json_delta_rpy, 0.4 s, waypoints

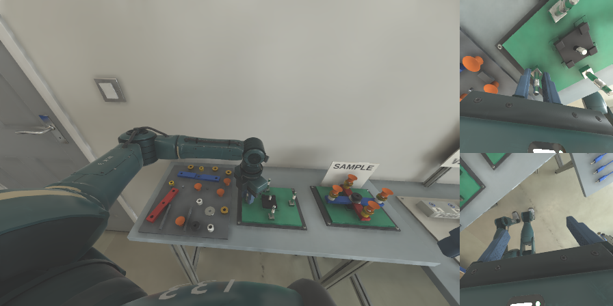R 331 -279 258, 0 0 -100, 0 -100 0, 110. L 446 122 43, 0 1 -100, -49 -87 -1, 23. Base. Camera 108 36 505, 72 33 -61, 42 -91 0

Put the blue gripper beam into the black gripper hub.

{"right": {"position": {"x": -0.1, "y": -0.1, "z": 0.0}}, "left": {"position": {"x": 0.0, "y": -0.2, "z": 15.5}}, "base": {"forward": -0.2, "left": -0.1, "turn_left": 0.0}}
